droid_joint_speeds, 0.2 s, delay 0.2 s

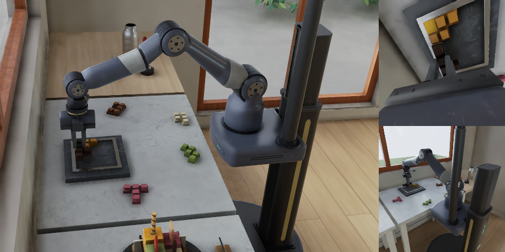R joints -8 62 45 0 73 -80, 674 87 896, 0 -1 -100, -100 4 0, 18. Torso joints 493. Base. Camera 698 1519 1836, -23 -82 -52, -97 23 6

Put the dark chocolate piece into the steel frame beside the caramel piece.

[-0.01, 0.05, 0.01, 0.00, -0.06, 0.00, 0.88, 0.000, 0.000, 0.000, 0.00]
